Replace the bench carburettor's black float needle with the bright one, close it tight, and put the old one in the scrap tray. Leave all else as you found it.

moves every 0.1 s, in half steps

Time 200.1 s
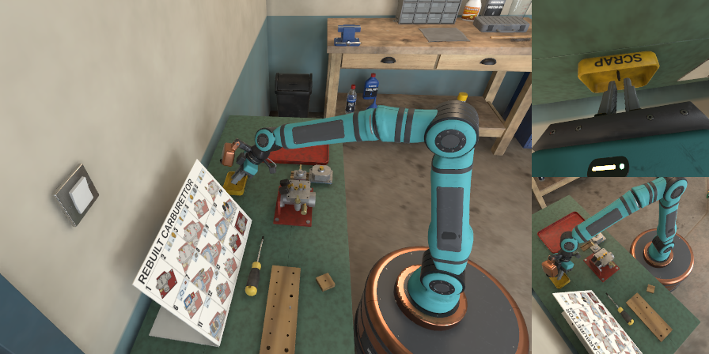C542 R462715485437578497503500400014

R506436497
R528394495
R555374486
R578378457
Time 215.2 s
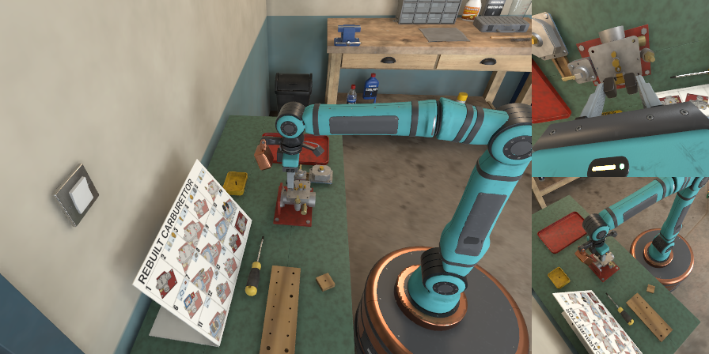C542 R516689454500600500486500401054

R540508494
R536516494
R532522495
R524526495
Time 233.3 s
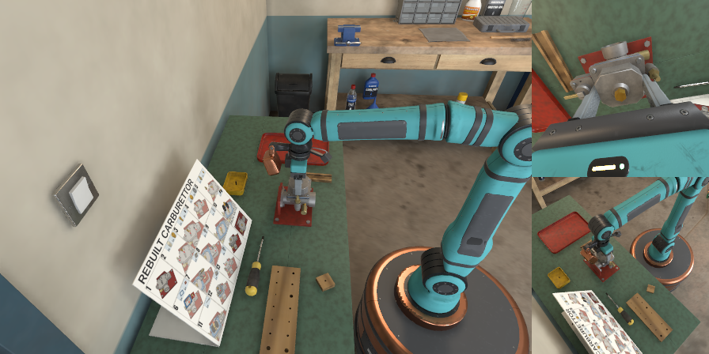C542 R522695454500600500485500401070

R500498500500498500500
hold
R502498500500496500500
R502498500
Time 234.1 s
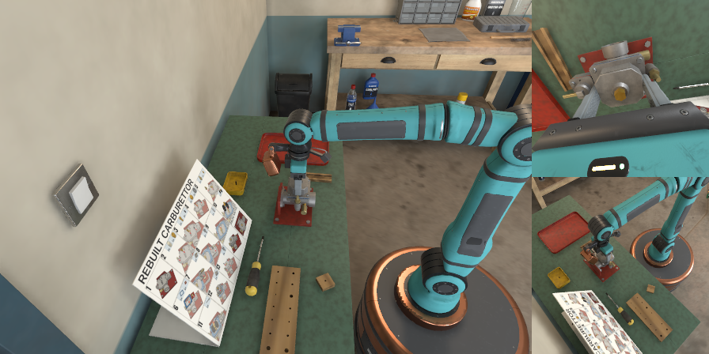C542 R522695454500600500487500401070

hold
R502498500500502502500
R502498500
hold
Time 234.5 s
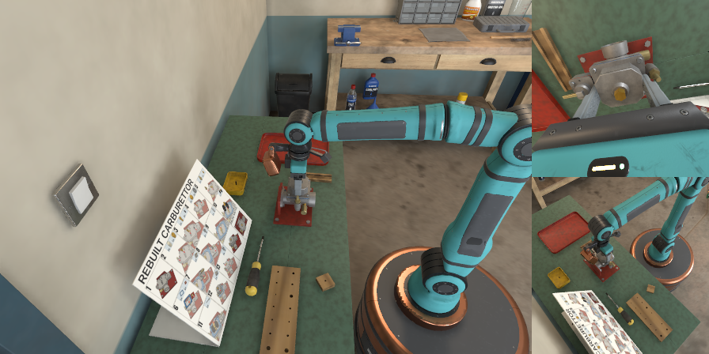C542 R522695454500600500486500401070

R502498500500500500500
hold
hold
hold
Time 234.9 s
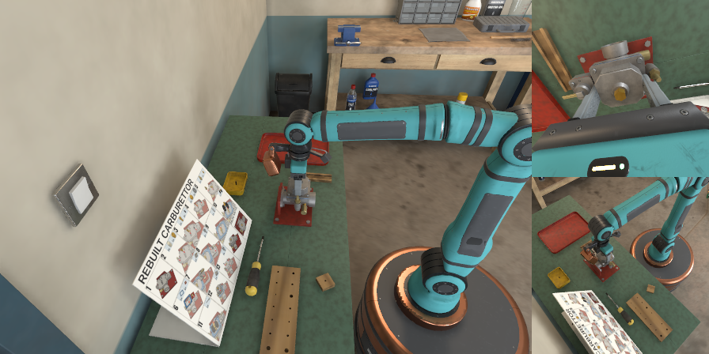C542 R522695454500600500486500401070

R502498500500500500490
hold
hold
R502498500500500500510
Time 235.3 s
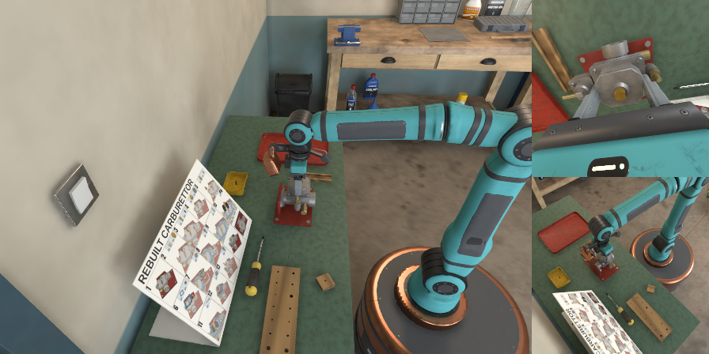C542 R522696454500600500487500401069

hold
hold
hold
R502494500
R502478500
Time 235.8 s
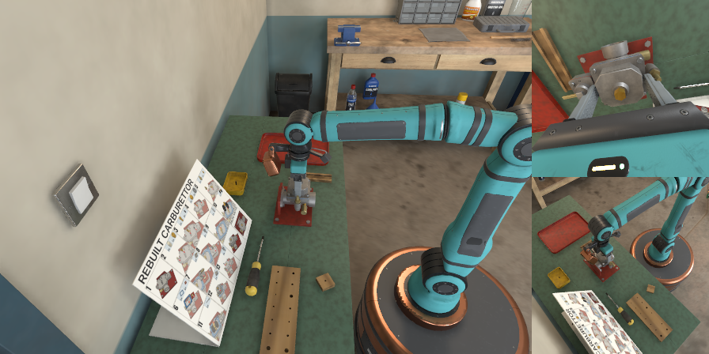C542 R522696454500600500486500401080

R502456500
R498434504499500492500
R495428511498500482500
R484444522494500464500
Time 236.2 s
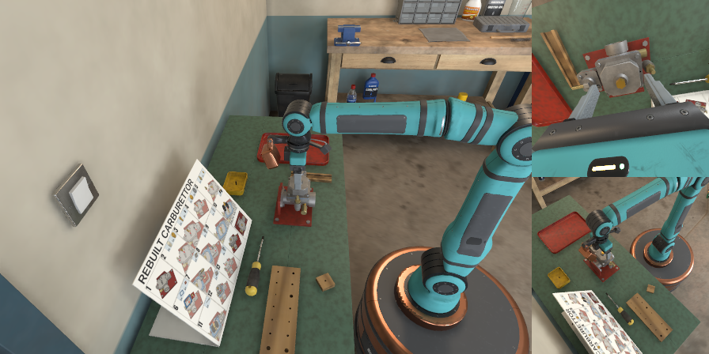C542 R522686454504600500487500401080

R477468529493500452530
R477486529493500450500
R484494522496500460500
R495494513497500476500
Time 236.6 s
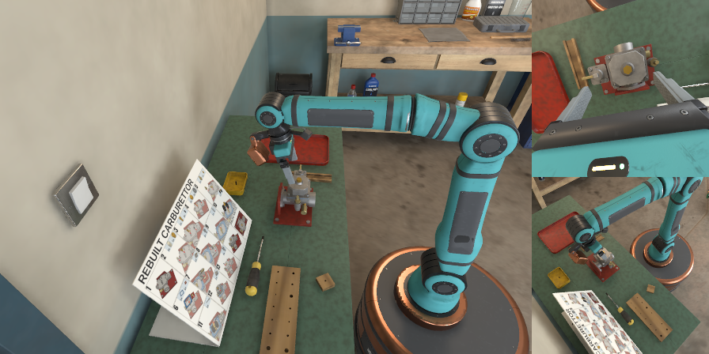C542 R517682459530595496486500401110

hold
hold
hold
hold
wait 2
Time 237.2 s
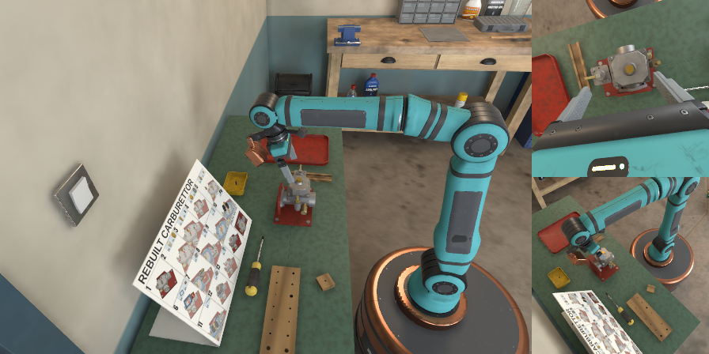C542 R517682460534594496486500401110

hold
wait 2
R498500502501522510460
R495502509506546519460
R492504517514580535460
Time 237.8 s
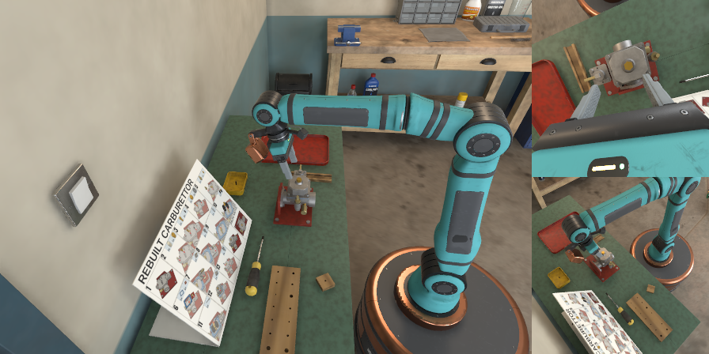C542 R516683461527596492471501404065

R490506523520598540460
R491510525524600540467
R493516525523584532500
R496526517516554518500
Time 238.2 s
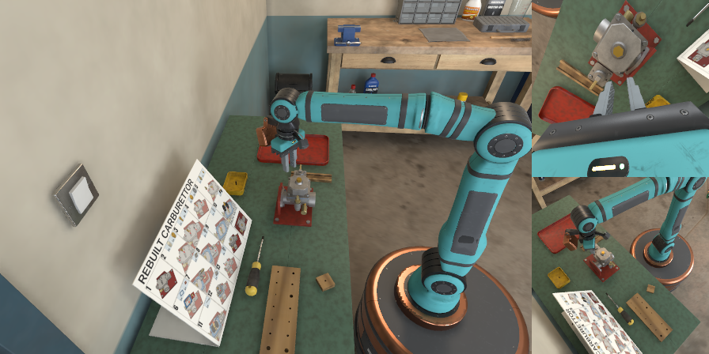C542 R515685465502600498424500435024

R499532508509526509500
R500526502
hold
hold
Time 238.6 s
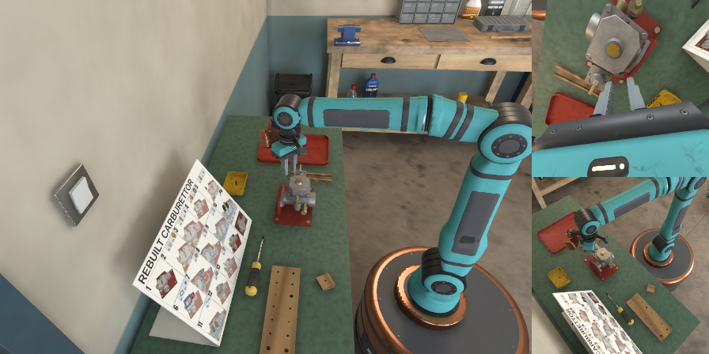C542 R514689466500600500420500440024

hold
hold
R502516500
R502532500
R502538500
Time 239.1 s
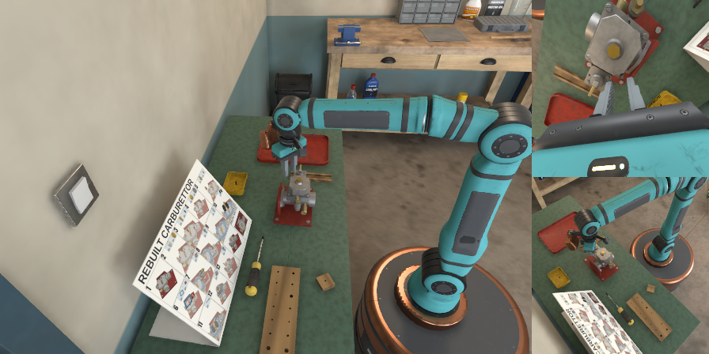C542 R515692466500600500420500440024

R502530500
hold
R502506500500500500497
R502498500500500500496
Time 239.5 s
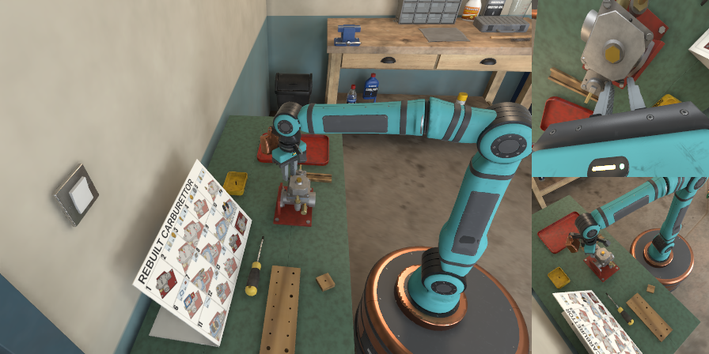C542 R515696466500600500420500440023

hold
R502498498500500500497
hold
R500498500500500500497
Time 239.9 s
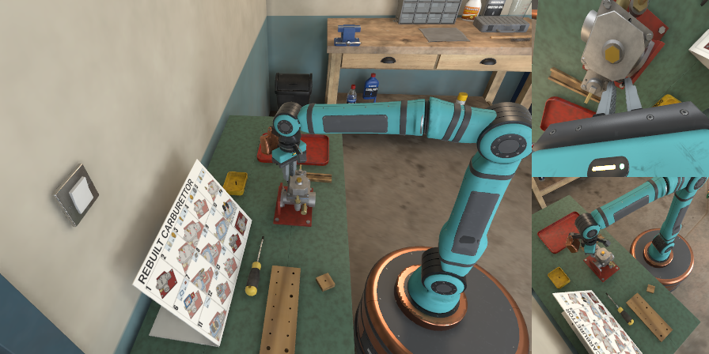C542 R515696465500600500420500440017

hold
R502498500500500502497
hold
R502498498500500500497
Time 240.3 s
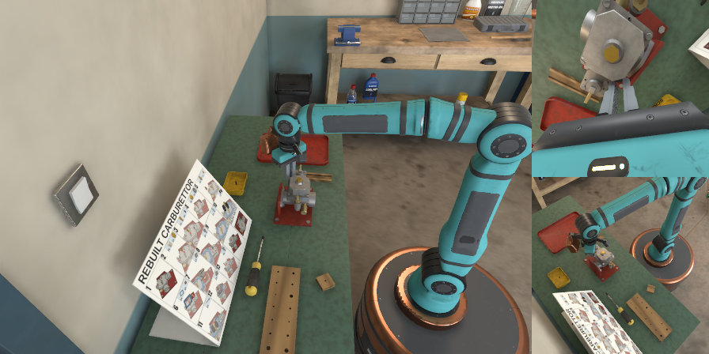C542 R514696465500600500420500440011

R502496500
R502498500500500500497
R502498500
hold
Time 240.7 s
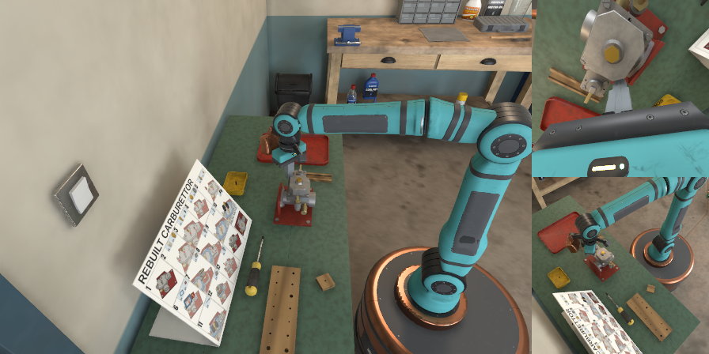C542 R515696465500600500420500440000

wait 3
R504496498
hold
R506498495
R506498495
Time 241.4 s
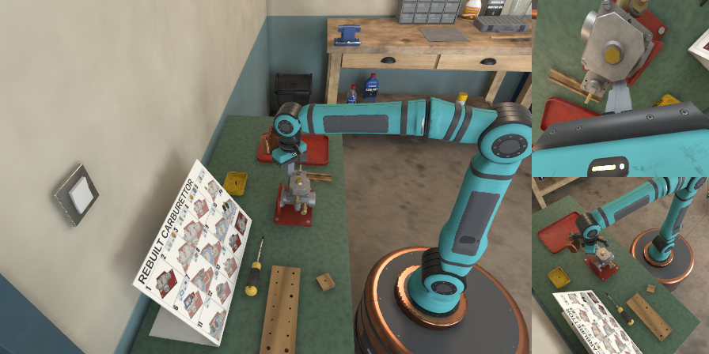C542 R515696465500600500420500440000

R505498493
R506496495
hold
R504498498500500500520
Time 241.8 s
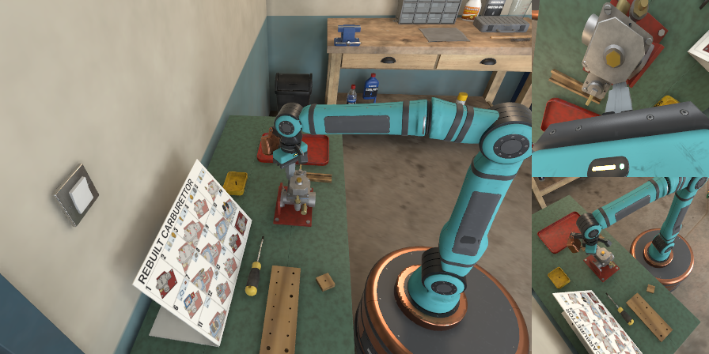C542 R515696464500600500420500440000

hold
hold
hold
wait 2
R502470500
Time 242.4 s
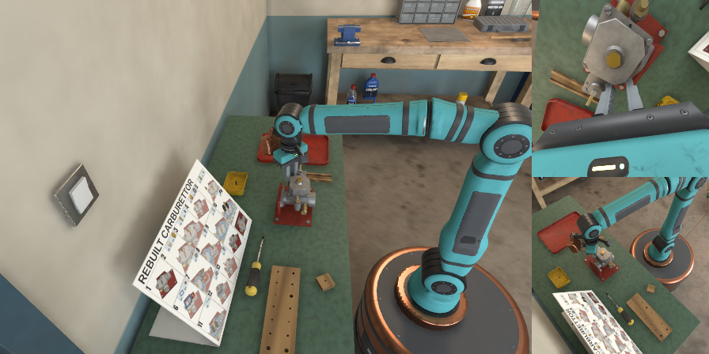C542 R515696464500600500420500440020

R502446500500498500500
R502428496495482494500
R505434489489464489500
R504454485482442480500
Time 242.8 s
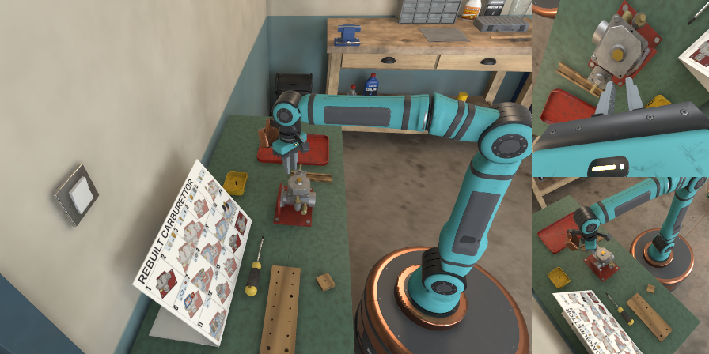C542 R516685463504600497429500430020

R506474483479428474540
R508490483481420470540
R508494483482420468540
R509494487487432471540
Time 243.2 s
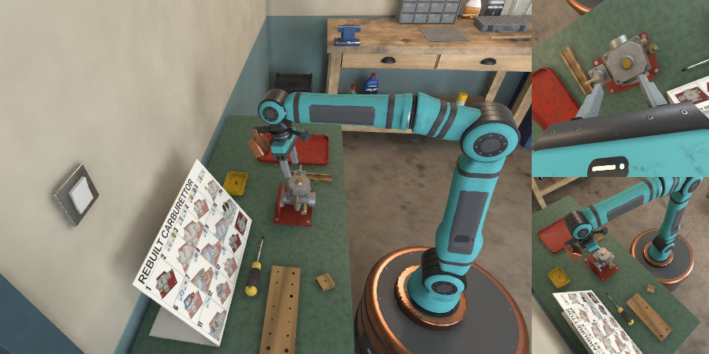C542 R517683460524597492468500405074

R507492491491448477540
R506496495497470486525
R504496498
hold
